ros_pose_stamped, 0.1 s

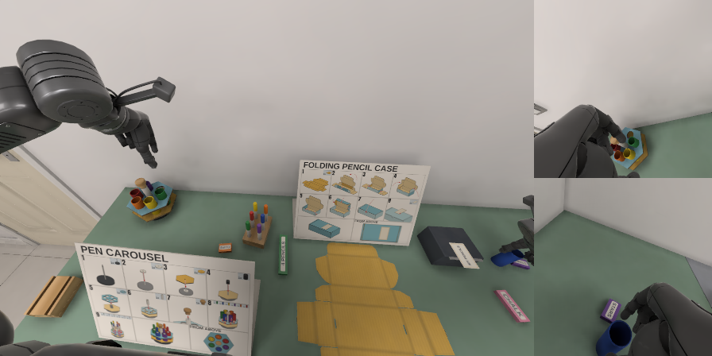R 395 -769 74, 22 -6 -97, -25 -97 0, 30, tips 15 15 124, 15 78 126, 7 44 74, -10 40 66, -21 39 59. L 397 301 402, 0 0 -100, -90 -43 0, 26, tips 15 -19 124, 15 -75 126, 7 -43 74, -10 -40 66, -22 -39 59. Base. Head 5 46. Camera 71 5 688, 69 6 -72, 9 -100 0
right_pose: {position: {x: 0.3951, y: -0.7695, z: 0.0737}, orientation: {x: 0.985, y: -0.126, z: 0.115, w: 0.014}}
right_gripper: {position: 0.0304}
right_thumb: {thumb_x: 0.0149, thumb_y: 0.0155, thumb_z: 0.1243}
right_index: {index_x: 0.0151, index_y: 0.0779, index_z: 0.1258}
right_middle: {middle_x: 0.0066, middle_y: 0.0440, middle_z: 0.0737}
right_ring: {ring_x: -0.0096, ring_y: 0.0404, ring_z: 0.0659}
right_little: {little_x: -0.0210, little_y: 0.0386, little_z: 0.0592}
left_pose: {position: {x: 0.3970, y: 0.3005, z: 0.4015}, orientation: {x: -0.844, y: 0.536, z: -0.001, w: 0.001}}
left_gripper: {position: 0.0256}
left_thumb: {thumb_x: 0.0146, thumb_y: -0.0186, thumb_z: 0.1239}
left_index: {index_x: 0.0152, index_y: -0.0754, index_z: 0.1256}
left_middle: {middle_x: 0.0067, middle_y: -0.0432, middle_z: 0.0736}
left_ring: {ring_x: -0.0099, ring_y: -0.0399, ring_z: 0.0663}
left_little: {little_x: -0.0216, little_y: -0.0388, little_z: 0.0594}
base: {forward: 0.0000, left: 0.0000, turn_left: 0.000}
head: {pan: 0.088, tilt: 0.803}

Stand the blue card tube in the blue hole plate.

right_pose: {position: {x: 0.3954, y: -0.7691, z: 0.0735}, orientation: {x: 0.985, y: -0.125, z: 0.115, w: 0.014}}
right_gripper: {position: 0.0283}
right_thumb: {thumb_x: 0.0150, thumb_y: 0.0184, thumb_z: 0.1243}
right_index: {index_x: 0.0151, index_y: 0.0749, index_z: 0.1258}
right_middle: {middle_x: 0.0066, middle_y: 0.0439, middle_z: 0.0734}
right_ring: {ring_x: -0.0096, ring_y: 0.0404, ring_z: 0.0658}
right_little: {little_x: -0.0207, little_y: 0.0388, little_z: 0.0587}
left_pose: {position: {x: 0.3969, y: 0.3004, z: 0.4016}, orientation: {x: -0.844, y: 0.536, z: 0.000, w: 0.001}}
left_gripper: {position: 0.0258}
left_thumb: {thumb_x: 0.0147, thumb_y: -0.0185, thumb_z: 0.1239}
left_index: {index_x: 0.0152, index_y: -0.0756, index_z: 0.1256}
left_middle: {middle_x: 0.0067, middle_y: -0.0432, middle_z: 0.0737}
left_ring: {ring_x: -0.0100, ring_y: -0.0400, ring_z: 0.0659}
left_little: {little_x: -0.0212, little_y: -0.0392, little_z: 0.0591}
head: {pan: 0.088, tilt: 0.802}
